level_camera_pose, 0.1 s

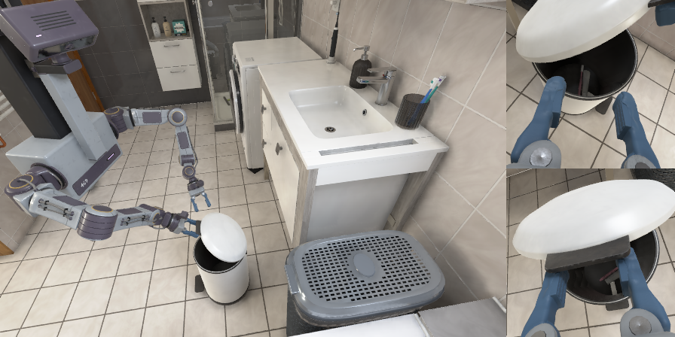R -283 874 648, 74 66 12, 15 0 -99, 45. L -282 900 795, 37 62 -69, -88 1 -47, 46. Base. Camera 1387, -3 65 76, 100 4 0
R429719412574566512515500401045 L430725449537562431412501453046 B500500500

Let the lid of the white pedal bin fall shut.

R420733410574566511515500401045 L423719462536563431411500454046
